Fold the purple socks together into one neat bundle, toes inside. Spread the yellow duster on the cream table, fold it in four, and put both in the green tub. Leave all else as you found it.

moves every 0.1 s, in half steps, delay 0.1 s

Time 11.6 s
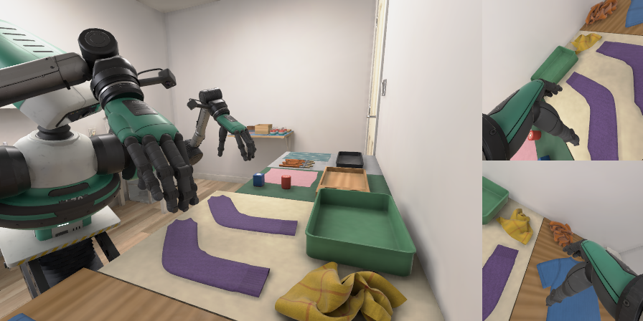C512 R469529337499600500577501436096t515488623i521606624m504606625r487607622l472604602e382509309 L492539450500600500423500564096t515512623i521394624m504394625r487393622l472396602e440549518

hold
R498492500 L498494500
R496478502e492478505 L498480502e509498493
R496462502498500498500e487456511 L496464502498500498500e513488491
R496446504e485442515 L496450502e513472491
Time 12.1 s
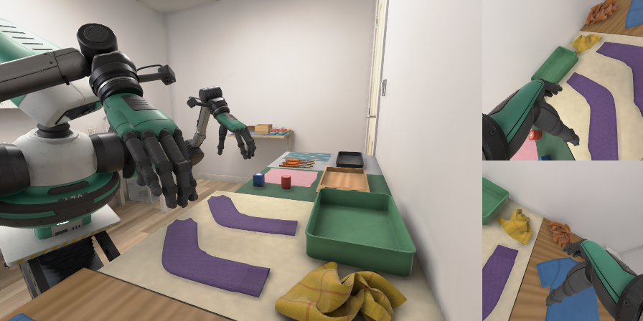C512 R469526337499600500577500436096t515488623i521606624m504606625r487607622l472604602e382508310 L492536451500600500423500564096t515512623i521394624m504394625r487393622l472396602e441549517

R496446502e487442515 L496448502e515464493
R500444502e485440517 L500444500e512456495
R500456500e487446513 L500454498500500500500e504458498
R500456500e487448513 L500456498e500458500
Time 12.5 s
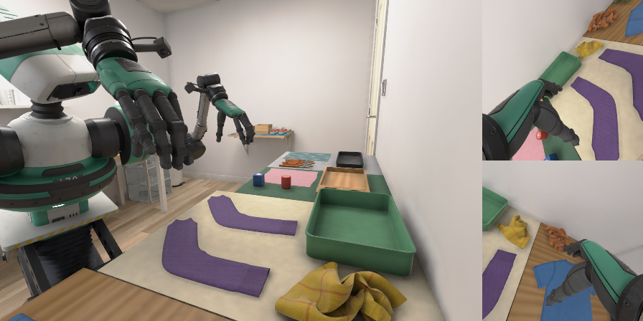C512 R468514338500600499577499436096t515488623i521606624m504606625r487607622l472604602e379495313 L491525451501600499423501563096t515512623i521394624m504394625r487393622l472396602e444542516

R500458500e489448513 L500458498e498458500
R500458500e489450513 L500456500e500456500
R502460500e489452513 L500458500e500458500
R502464498e491456511 L500462498e500464498
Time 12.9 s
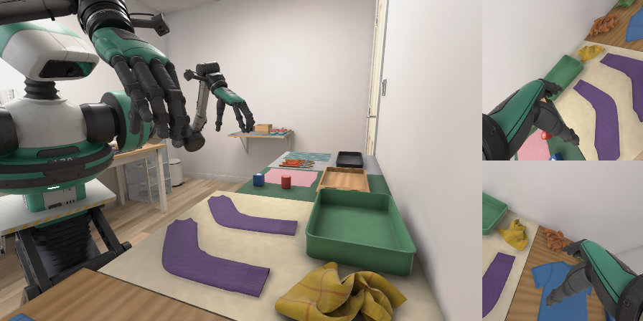C512 R469505338500600499577499436096t515488623i521606624m504606625r487607622l472604602e377484316 L491516451501600499423501563096t515512623i521394624m504394625r487393622l472396602e444532516

R502464498e491456511 L502462498e500464498
R502462498502500500500e491454511 L502462498500502500500e502464496
R500468498e493458511 L500468498e502468494
R502480498e493464509 L500476498e497478492
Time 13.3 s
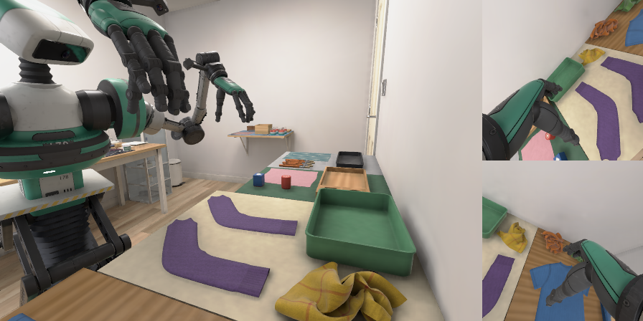C512 R469498337500600500577500436096t515488623i521606624m504606625r487607622l472604602e375474319 L491508451501600500423501564096t515512623i521394624m504394625r487393622l472396602e444524515

L502490498500500500500e499492490
Le501500492
R502504498500500502500
hold
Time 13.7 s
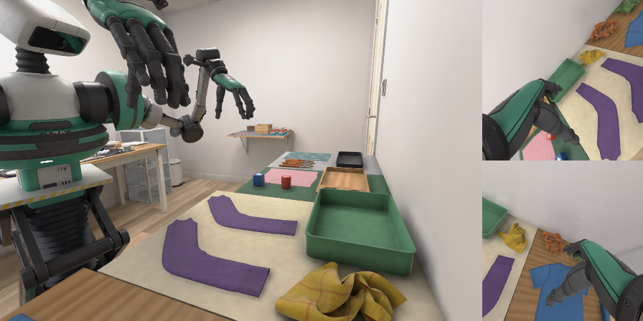C512 R469497337500600500577500436096t515488623i521606624m504606625r487607622l472604602e374470320 L491506451500600500423500564096t515512623i521394624m504394625r487393622l472396602e444522514

hold
hold
B499504504
B497513511
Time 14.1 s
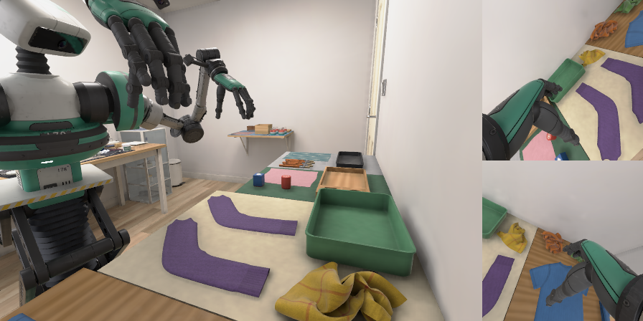C512 R469496337499600500577501436096t515488623i521606624m504606625r487607622l472604602e374470320 L492506450500600500423500564096t515512623i521394624m504394625r487393622l472396602e444522514

R500498504 B495523520
B493532527
B491539533
B490545537
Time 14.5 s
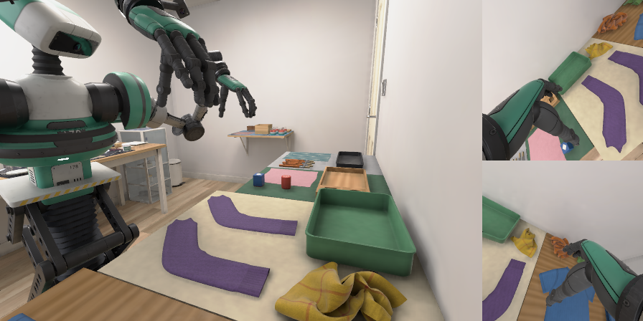C512 R479497353499600500581501441096t515488623i521606624m504606625r487607622l472604602e383470328 L494506468501600500419500559096t515512623i521394624m504394625r487393622l472396602e443522525

B489547540
B489546540
B490543538
B492538533
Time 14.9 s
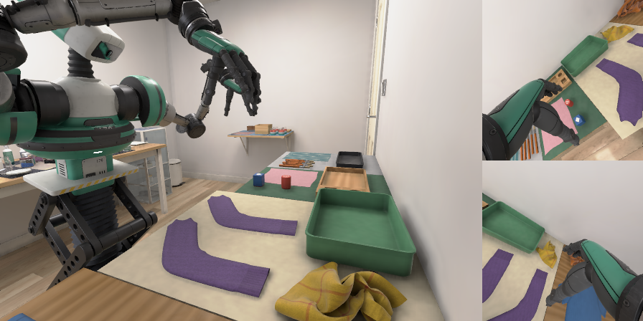C512 R495496386499600500587501451096t515488623i521606624m504606625r487607622l472604602e402470350 L497506502500600500413500549096t515512623i521394624m504394625r487393622l472396602e440522552

B493532527
B495523520
B497513512
hold
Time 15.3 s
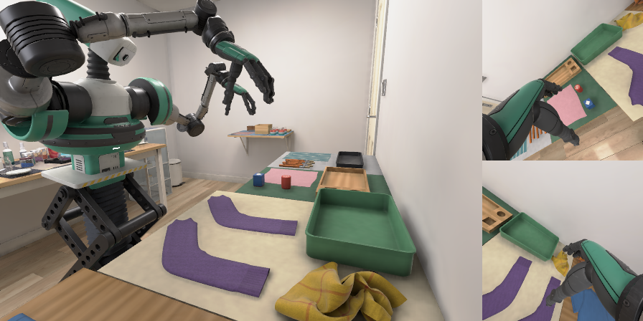C512 R503496408499600499590501457096t515488623i521606624m504606625r487607622l472604602e415470366 L497507523500600499410501543096t515512623i521394624m504394625r487393622l472396602e436522571

hold
hold
hold
hold
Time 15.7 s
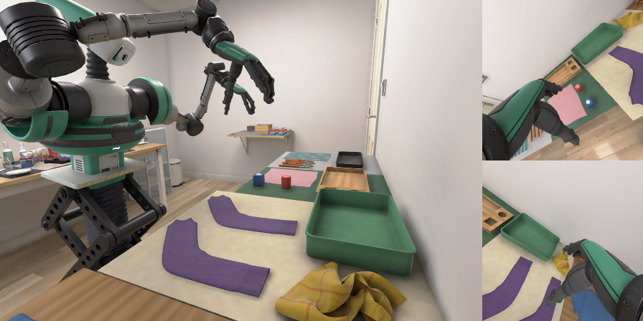C512 R503496407499600500590501457096t515488623i521606624m504606625r487607622l472604602e415469367 L496506522501600500410501543096t515512623i521394624m504394625r487393622l472396602e435522572

hold
hold
hold
hold
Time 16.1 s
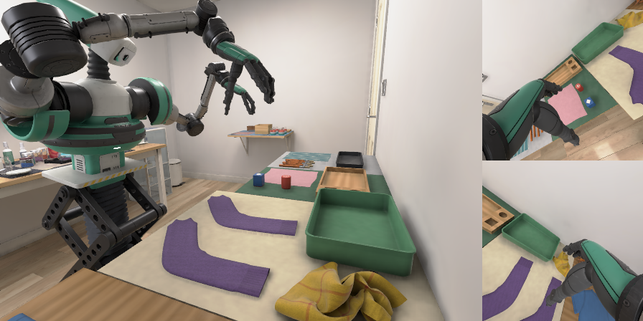C512 R503496408499600500590501457096t515488623i521606624m504606625r487607622l472604602e416470368 L497506523500600500409501543096t515512623i521394624m504394625r487393622l472396602e435522573

R500500502502500500500
R501502510506500502500
R499508518514502505500
R498512526523502506500
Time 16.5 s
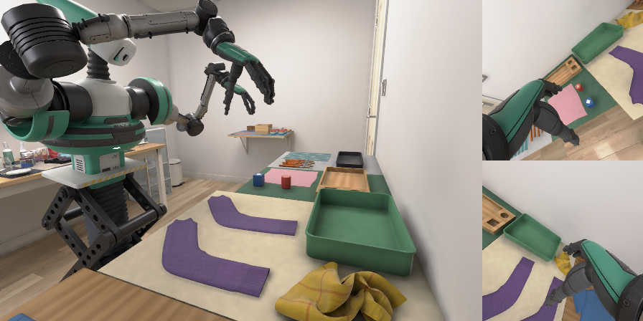C512 R503497409498600503590503457096t515488623i521606624m504606625r487607622l472604602e416470368 L497506523501600500409501543096t515512623i521394624m504394625r487393622l472396602e435522572

R499514536531504510500
R500514546537504513500
R498512556545506516500e513518509
R497510564554508520500e511520507
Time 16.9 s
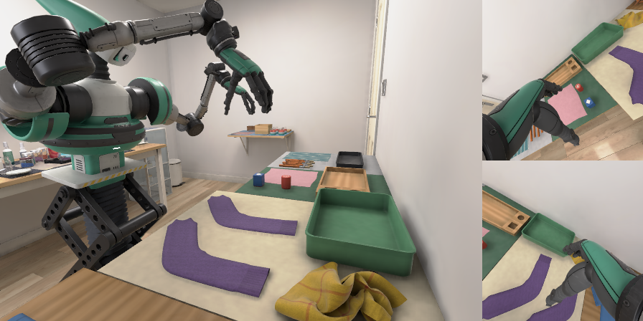C512 R503500418491596526588520457096t515488623i521606624m504606625r487607622l472604602e418474369 L496506523501600500409501543096t515512623i521394624m504394625r487393622l472396602e435522572

R496504573562510523500
R496496577568512527500
R498484576575514532500
R502472574581516540500e519544517
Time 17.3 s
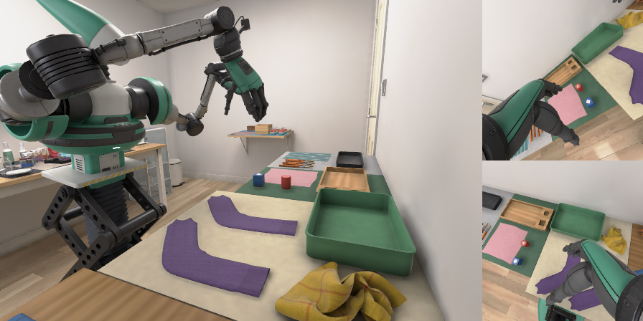C512 R502499435480572567579552467096t515488623i521606624m504606625r487607622l472604602e421480371 L496506523501600500409501543096t515512623i521394624m504394625r487393622l472396602e435522572

R505460568588518545500e515546515
R513450559592522553500e515554517
R524448544597526565500e511560517
R540464529599532580500e509568517
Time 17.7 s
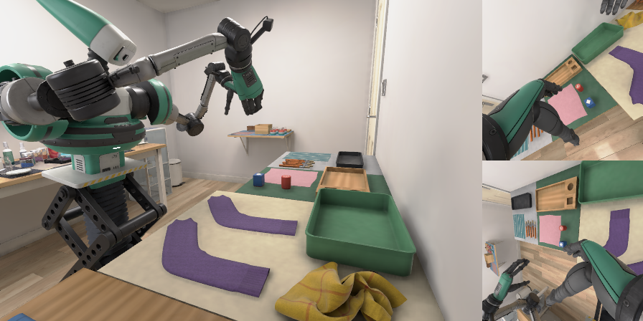C512 R504488450478510597552585503096t515488623i521606624m504606625r487607622l472604602e425489374 L497506523501600500409501543096t515512623i521394624m504394625r487393622l472396602e435522572

R559488515596538599500e505572518
R575520506591540613500e499574516
R582548500584540620500e495570514
R582572494580536624500e491566511
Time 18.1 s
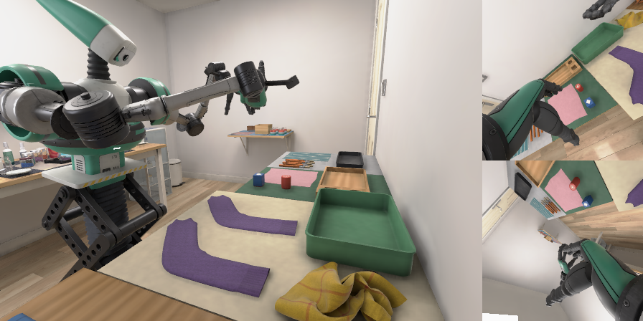C512 R519485453524445580496582557096t515488623i521606624m504606625r487607622l472604602e426504378 L497506523501600500409501543096t515512623i521394624m504394625r487393622l472396602e435522572

R579594486580534628500e489562511
R575618482581532630500e487558511
R565638479583530632500e485554511
R551660480587532632500e485554511
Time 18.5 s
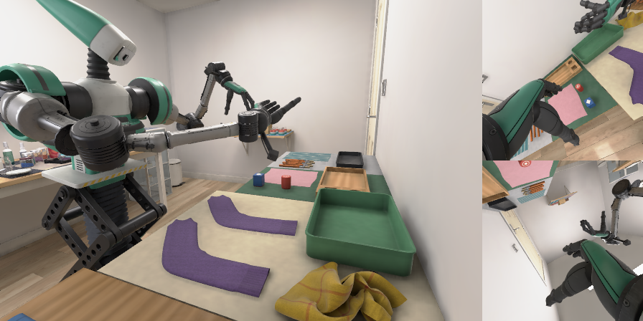C512 R537506448586464536467514593096t515488623i521606624m504606625r487607622l472604602e424516381 L497506523501600500409501543096t515512623i521394624m504394625r487393622l472396602e435522572

R535670481588536629500
R522664478584540622500
R516630469575546606500
R514586455557550588500
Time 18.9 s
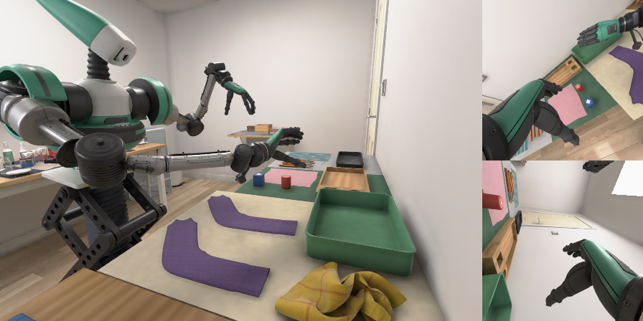C512 R545542442593537509514443581096t515488623i521606624m504606625r487607622l472604602e421526384 L497506523500600500409501543096t515512623i521394624m504394625r487393622l472396602e435522572

R516542445542552569500
R513512437530552556500e508480497
R505498439524550548500e510476497
R498490444521548542500e512474497
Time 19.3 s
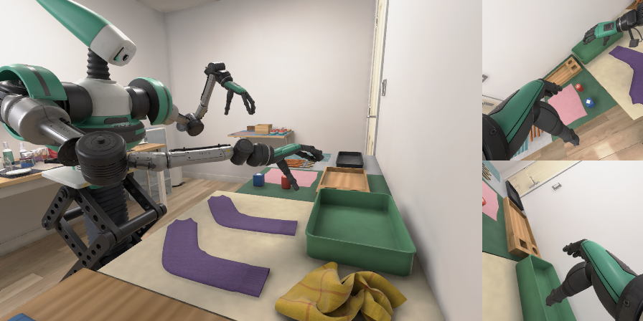C512 R547552429566575497567443547096t515488623i521606624m504606625r487607622l472604602e422525384 L497506523501600500409501543096t515512623i521394624m504394625r487393622l472396602e435522572

R488492451521544540500e510478497
R482492455519542539500e510476499
R475492462517540537500e510476499
R470492470515538533500e508478499
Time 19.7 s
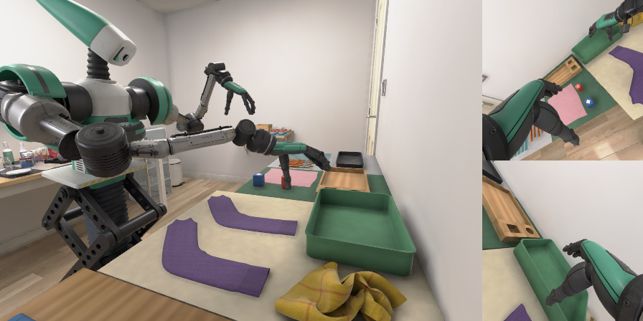C512 R543552419540591493591461514096t515488623i521606624m504606625r487607622l472604602e424520383 L497506523500600500409501543096t515512623i521394624m504394625r487393622l472396602e435522572

R468492474514534531500e508480499
R466492479512532529500
R467490483510528525500
R469490486508524523500
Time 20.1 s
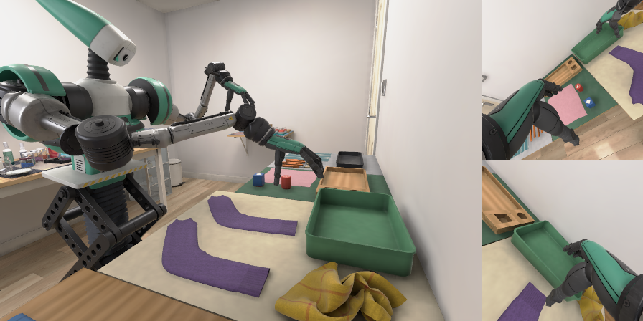C512 R535550414518598495597481487096t515488623i521606624m504606625r487607622l472604602e425516383 L497506523500600500410501543096t515512623i521394624m504394625r487393622l472396602e435522572

R471490488506520520500
R475490492505518516500
R479492492505514514500
R484494495503510510500
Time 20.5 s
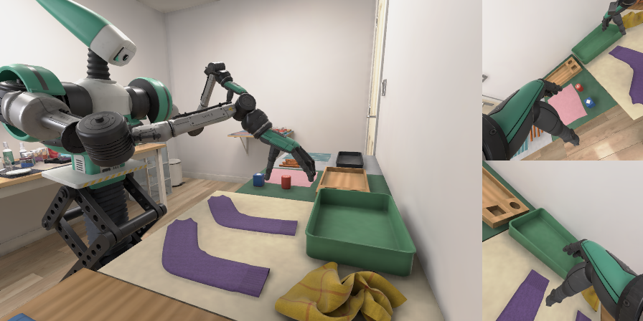C512 R529549412505600499596495472096t515488623i521606624m504606625r487607622l472604602e426514383 L497506523501600500409501543096t515512623i521394624m504394625r487393622l472396602e435522572

R490496497500506506500
R494498498500502504500
hold
hold
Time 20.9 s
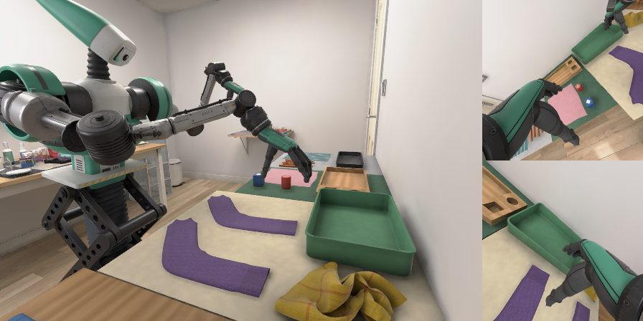C512 R527548412501600500595499469096t515488623i521606624m504606625r487607622l472604602e427513384 L497506523501600500409501543096t515512623i521394624m504394625r487393622l472396602e435522572

hold
R500502500t500505501i500495501m500495500r500495500l500497502 L495510490500504500500t500495501i500505501m500505500r500505500l500503502
R500506500t500510501i500490501m500489500r500489500l500492504e500496498 L488524479500510500500t500490501i500510501m500511500r500511500l500508504
R500514500t500511501i500488501m500488500r500488500l500491504 L481544461500520500500t500489501i500512501m500512500r500512500l500509505
R500518498t500513500i500488500m500488500r500488500l501492504 L474560446500526500500t500487500i500512500m500512500r500512500l501508504
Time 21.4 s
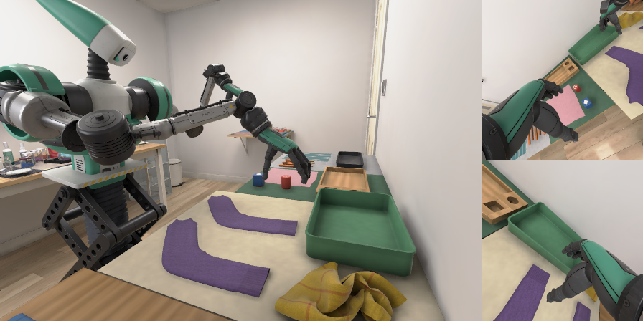C512 R527549412500600500595499469087t515495624i521597626m504598625r488598622l472599605e426513384 L495509520501600500412501547087t515504624i521403626m504402625r488401622l472401605e434524572

R500522500t500512500i500489500m500488500r500488500l501494503 L469572436500530500500t500488500i500511500m500512500r500512500l501507503
R500522500t500512500i500489500m500488500r500488500l500490502 L467576432498534500500t500488500i500511500m500512500r500512500l501509502
R500522500t500513500i500489500m500488500r500488500l500489502 L466576430498534500500t500487500i500511500m500512500r500512500l500512501
R500522500t500511500i500489500m500488500r500488500l500489500 L466576430498534500500t500489500i500511500m500512500r500512500l500512500
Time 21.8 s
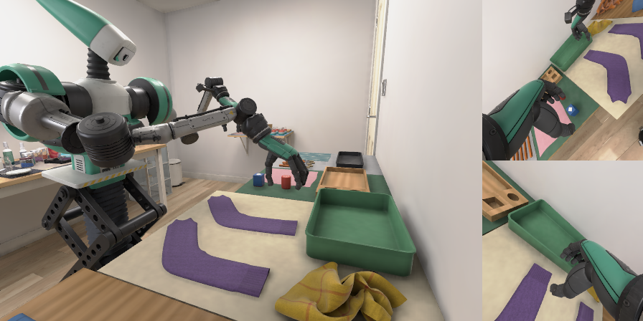C512 R527554412500600500595500469058t515510624i521583626m504583625r488583622l473587609e426515384 L489525507500600500425500566057t515490624i521417626m504417625r488417622l473413609e429532569

R500522500500502500500t500509500i500495500m500495500r500495500l500490500 L466576430500534500500t500491500i500505500m500505500r500505500l499510500
R500524500t500502500i500495500m500495500r500495500l500496500 L468578430498534498500t500498500i500505500m500505500r500505500l500505500
R500524500t500502500l500496500 L470578430498534500500t500498500l500503500
R500522500t500502499i500497499 L468578430498534500500t500498499i500504499
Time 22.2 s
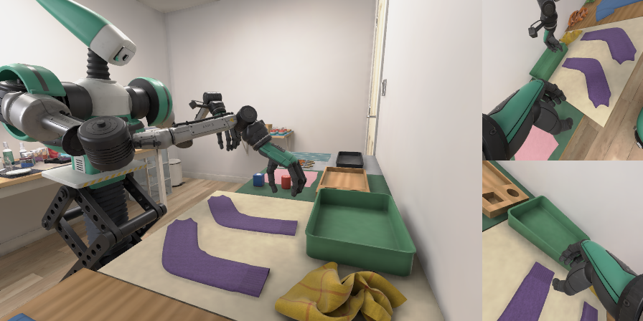C512 R527559412500600500595500468039t515520624i521574626m504574625r488574622l472577609e426517384 L482542493500600500443500582039t515480625i521426626m504426625r488426622l472424609e423537567

R500522500t501512498i500493499m500496499 L464576431498534498500t501488498i500507499m500504499
R500524500t500501500i500498500m500499500 L464576431498534498500t500499500i500501500m500501500
R498528500t500507499i500496499m500498499 L469574438500530500500i500498501
R500532500t499495501i500503500m500501500 L476572448500524500500m500498500
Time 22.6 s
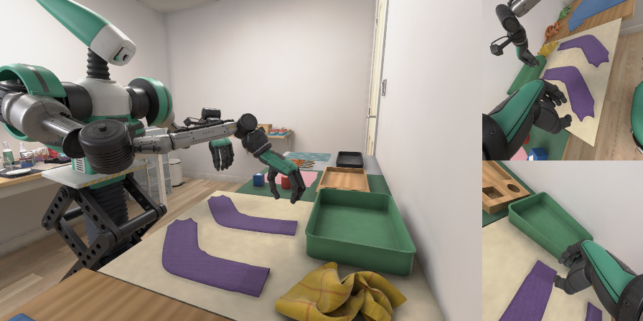C512 R527564412500600500595500468030t516525624i521569625m504571625r488572622l472575609e425519385 L475558478500600500465500594030t516475624i521431625m504429625r488427622l473425609e423538567

R500540500 L485568465498516498500m500499500
R500546500 L492562481498510498500
R500550500 L497558492
R500548500 L500552498
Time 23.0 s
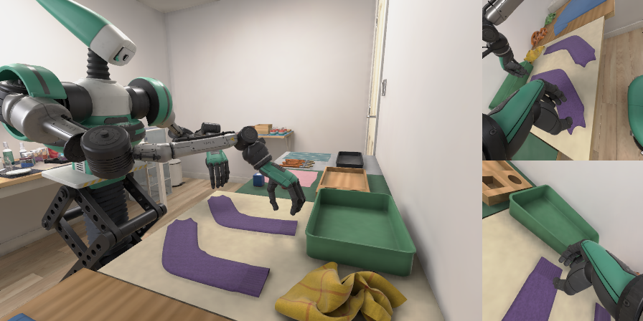C512 R527572411500600500595500468034t515522624i521571625m504571625r488572622l472574609e424522386 L472572472500600500475501597035t515478624i521428626m504428625r488427622l473425609e424539566

R500540500 L502538500
R500524500 L502524500
R500512500e500498498
L500504500
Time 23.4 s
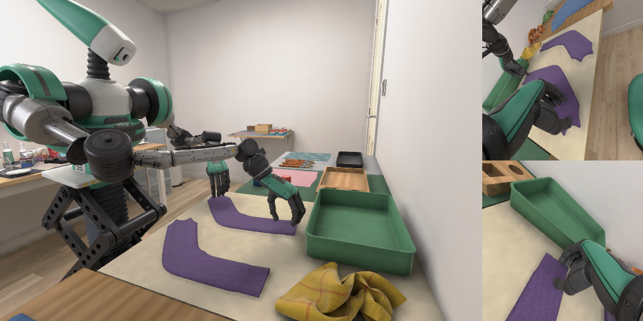C512 R527580412500600500595500468035t515522624i521571625m504571625r488572622l472574609e424525389 L472580472500600499475501597035t515478624i521428626m504428625r488427622l473425609e421541565

hold
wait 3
R500500500
R500502500 L500502500
R498506500 L500504500
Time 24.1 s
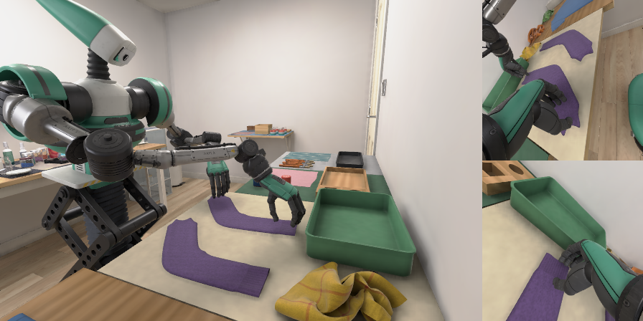C512 R527580411500600500595500468035t515522624i521571625m504571625r488572622l472574609e424524388 L472580472501600499475501597035t515478624i521428626m504428625r488427622l473425609e421541565

R498508500 L498506500
R500506500 L498506500
R500506500 L500506500
R500506500 L500506500
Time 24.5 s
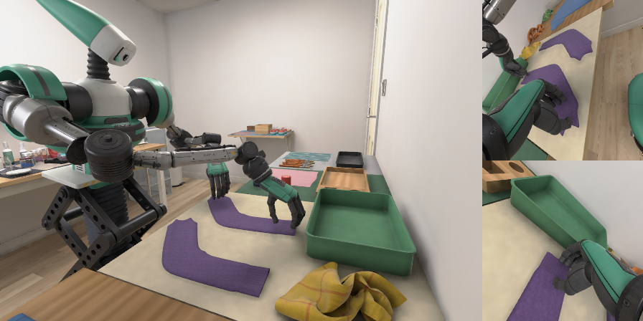C512 R527581411500600500595500468035t515522624i521571625m504571625r488572622l472574609e424525388 L472581472500600499475501597035t515478624i521428626m504428625r488427622l473425609e421541565

R500508500 L500506500
R500506500 L500506500
R500506500 L500506500
R500506502 L500506500
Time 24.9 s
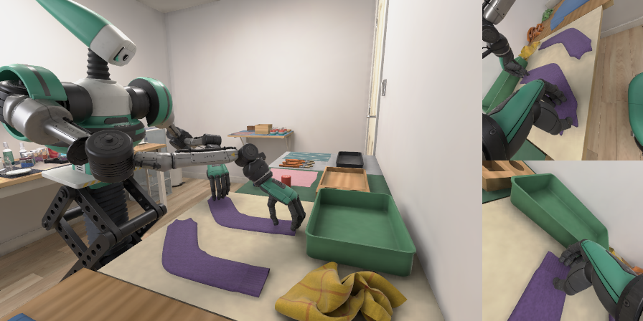C512 R527583411500600500595500468035t515522624i521571625m504571625r488572622l472574609e424525389 L472583472501600499475501597035t515478624i521428626m504428625r488427622l473425609e421541565

R498506502 L498506500
R498506500 L498506500
R500508498 L500506500
R500508500 L500506500
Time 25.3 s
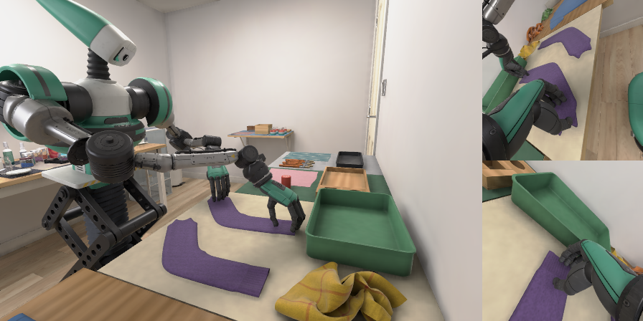C512 R527584412501600500595499468035t515522624i521571625m504571625r488572622l472574609e424526389 L472584472501600499475501597035t515478624i521428626m504428625r488427622l473425609e420542565

R500508500i500501501m500501501 L500506500i500500499
Rt500505500i500497500m500496500r500495500l500495500 Lt500496500i500507499m500505500r500505500l500505500
R500508498i500496500 Li500506500
Ri500495500m500495500r500495500l500495500 Lm500505500r500505500l500505500
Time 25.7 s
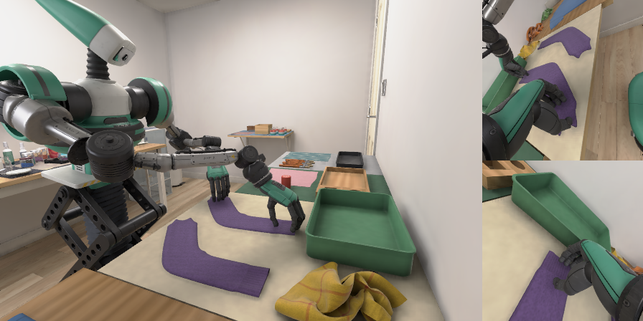C512 R527584412501600500595499468034t514522624i521571625m504571625r488571622l472573609e424525390 L472584472501600500475501597034t515478624i521430625m504429625r488429622l473427609e420542565

Rt501505500i500496500m500496500r500495500l500495500 Lt500496500i500505500m500505500r500505500l500505500
Ri500496500m500496500r500495500l500495500 Lt500496500i500506500m500505500r500505500l500505500
Rt501505500i500495500m500496500r500495500l500495500 Lt501495500i500506500m500505500r500505500l500505500
Rt501506500m500496500r500495500l500495500 Lt501495500i500506500m500505500r500505500l500505500
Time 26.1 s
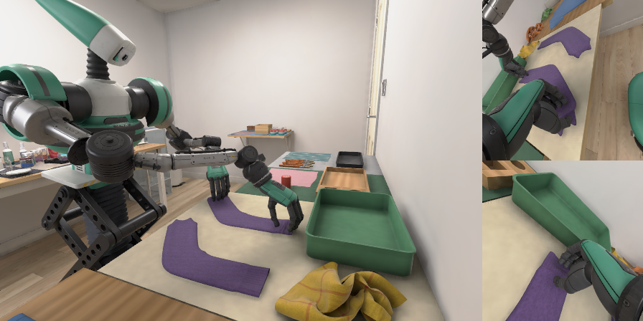C512 R527584412501600500595499468025t514526625i521566625m504565625r488564622l472566609e424526390 L472584472501600500475501597024t514475624i521436626m504436625r488436622l472434609e420542565

Ri500495500m500496500r500495500l500495500 Lt501495500i500506500m500505500r500505500l500505500
Rt500506499i500495500m500496500r500495500l500494500 Lt500495500i500507500m500505500r500505500l500505500
Rt500507499i500495500m500496500r500494500l500494500 Lt500495500i500507499m500505500r500505500l500505500
R502508498i500495500m500496501r500494500l500494500 Lt500495500i500508499m500505500r500505500l500505500
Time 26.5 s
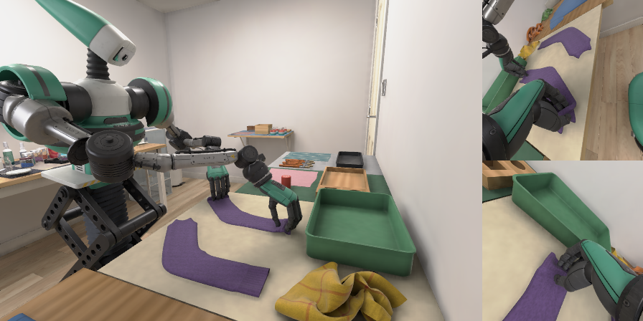C512 R527584412500600500595499468016t515529625i521560625m504560625r488558622l472560609e424526390 L472584472501600499475501597013t515470624i521442626m504442625r488442622l472440609e420542565

Rt500505500i500495500m500496500r500494500l501494500 Lt500495500i500507499m500505500r500505500l500505500
Rt500505500i500495500m500495500r500494500l501494500 Lt500494500i500507499m500505500r500506500l500505500
Rt500506500i500494500m500495500r500495500l500495500 Lt500494500i500506498m500505500r500506500l500506500
R500508496t500507499i500494499m500495500 Lt500493500m500506500
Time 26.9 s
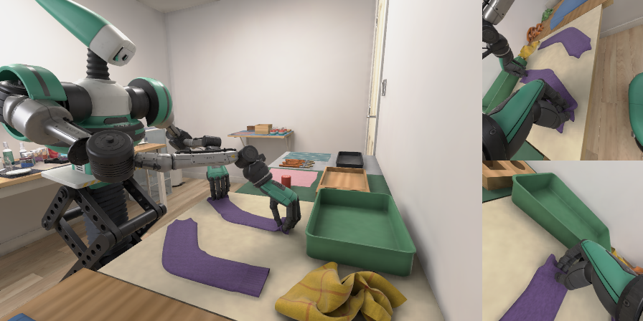C512 R527584412501600500595499468006t515533625i521554626m504555625r487550622l472552610e424525390 L472584472501600499475501597002t515465625i521449626m504448626r487448622l472446609e420542565

R500508496t500506499i500494498m500495500 Lt501491497i499505498m500502498
Rt500503499m500495500 L500506500t502478492i498512495m500506497
Rt501515495i499494497m500497498 Lt504468485i498518492m501509495
Rt503526490i499488495m500495496 Lt504465484i498520491m501510496
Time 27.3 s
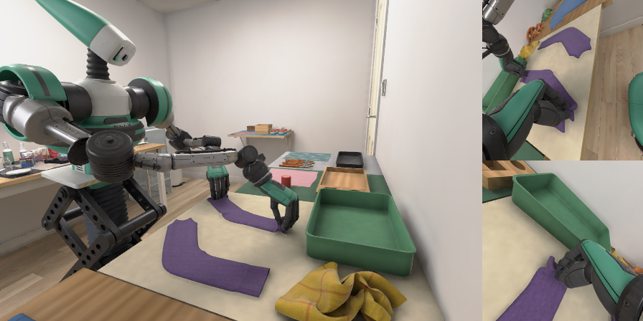C512 R527584412501600500595499468000t515534625i521550625m504550626r488547622l472549609e424525390 L472584472501600499475501597000t515463625i521449626m504450625r488453622l472451609e420542565

Rt504535484i498483492m501493495
hold
Lm501508495
Lm501508495
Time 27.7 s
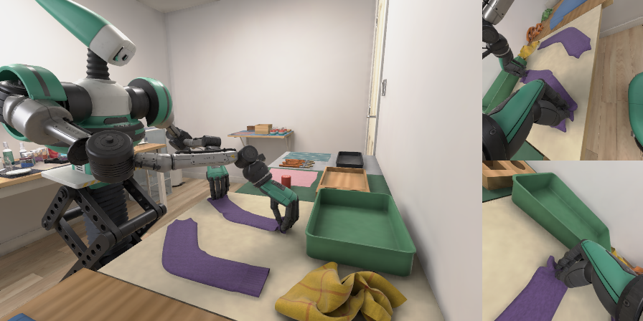C512 R527584412501600500595499468000t515537625i522550625m505550625r488547622l472549609e424526390 L472584472501600499475501597000t515462625i521450626m504452625r488453622l472451609e420542565

hold
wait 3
R498496494 L502494496
R493482491 L499478488
R487458483 L496456478
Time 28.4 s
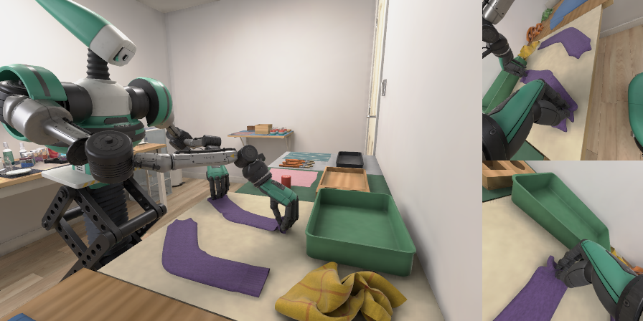C512 R526583411500600500595500468000t515537625i522550625m505550625r488547622l472549609e424526389 L472583471500600499475501597000t515462625i521450626m503453624r488453622l472451609e421542564

R480436476 L491436469
R471426464500502500500 L487428457500502500500
R466426451500504500500 L482426447500504502500
R461430435500504500500e469482432 L477430440500506502500
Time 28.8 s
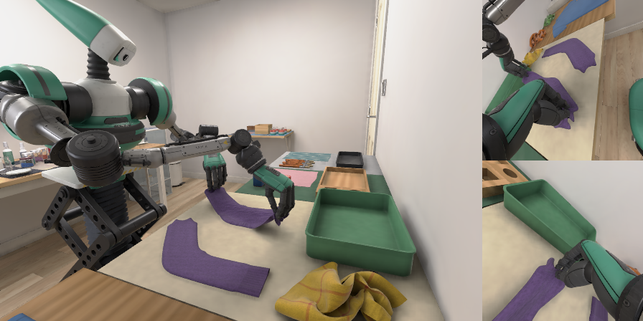C512 R522571406501600500594499467000t515537625i522550625m505550625r488547622l472549609e421524380 L470570464500600500476500597000t515462625i521450626m503453624r488453622l472451609e427543561

R458434423500506502500e464480431 L473434436500506502500e561526431
R453440415500506502500e459482433 L466440430500508500500e558528419
R449450416500506502500e453486436 L460448427e553526412
R445464412 L454462423500504500500e545524408
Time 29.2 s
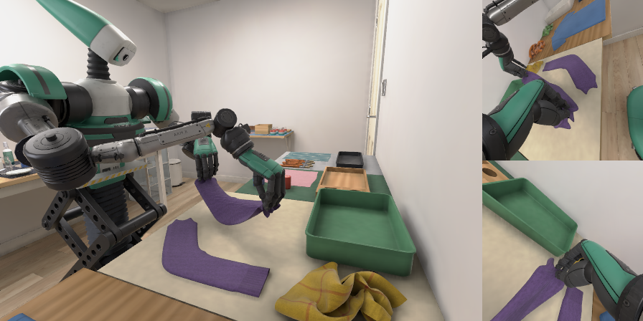C512 R513558390501600499593499463000t515537625i522550626m505550625r488547622l472549609e413521366 L464557450500600500480500598000t515462625i521450626m503453624r488453622l472451609e440548547

R439480411 L445478418e531524405
R435494409 L437490415498502502500
R433498409 L433496411
R433502409 L431500411
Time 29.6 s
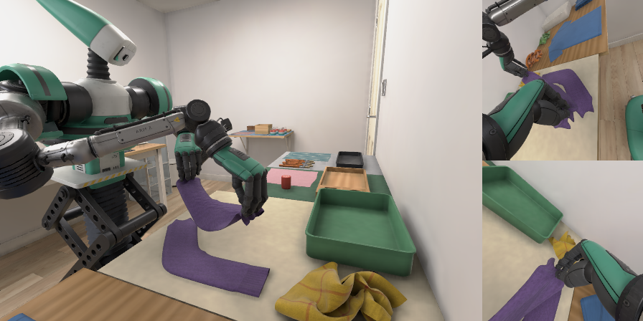C512 R500554372500600500593499462000t515537625i522551626m505550625r488547622l472549609e400520354 L452553433499600500481500598000t515462625i521450626m503453624r488453622l472451609e447553527

R435502411 L433500411
R437508415 L435504415
R442516422 L440512423e498498426
R455532441 L453532442e505494463
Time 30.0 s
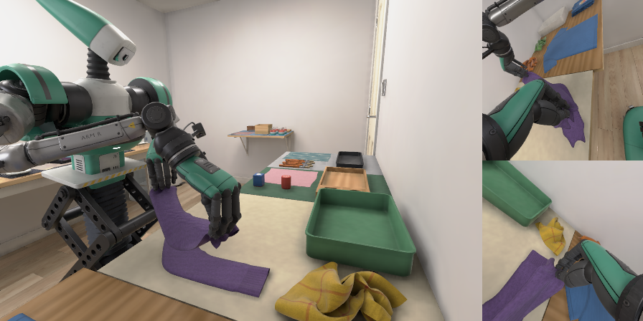C512 R486555354500600500593499462000t515537625i522550626m505550625r488547622l472549609e383519345 L438555414499600500481499598000t515462625i521450626m503453624r488453622l472451609e447555507

R473550464 L473550464e500500496
R497562490 L497562490
R515566511500502500500e513518509 L515566511
R532556528 L532558526
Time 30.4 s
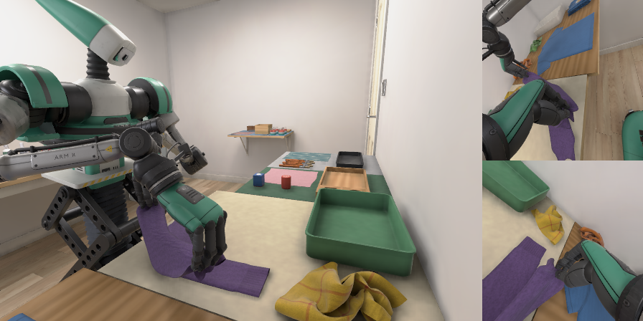C512 R482566347500600500593500462000t515537625i522550626m505550625r488547622l472549609e375520343 L434565408500600500481500598000t515462625i521450626m503453624r488453622l472451609e447555504

R541546533 L541548535
R545536539 L545538537
R545534537 L545536537
R541534533 L539534533
